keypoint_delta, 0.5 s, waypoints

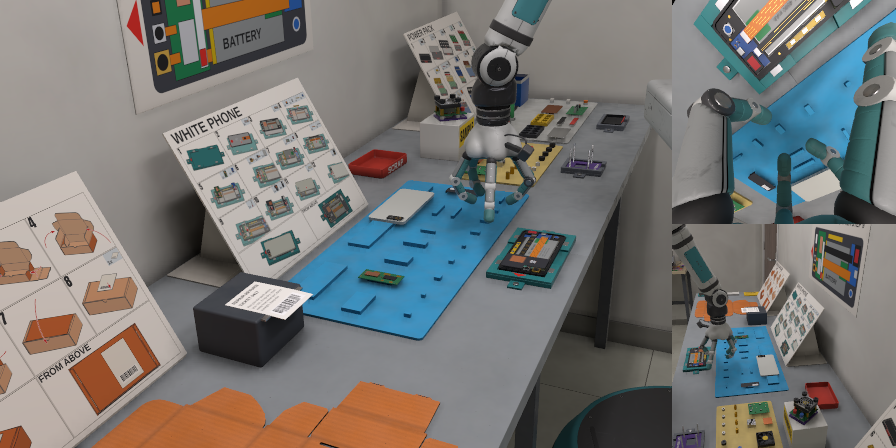R 261 512 1274, 0 100 0, -86 0 51, 55, tips 0 -35 137, 113 -36 129, 21 29 137, -20 29 137, -113 -36 129. Base. Camera 576, -2 39 92, 100 6 0

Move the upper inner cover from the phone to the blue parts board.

R509500418458499466542499532t500500500i499500500m501500500r500500500l500500500 B500500500
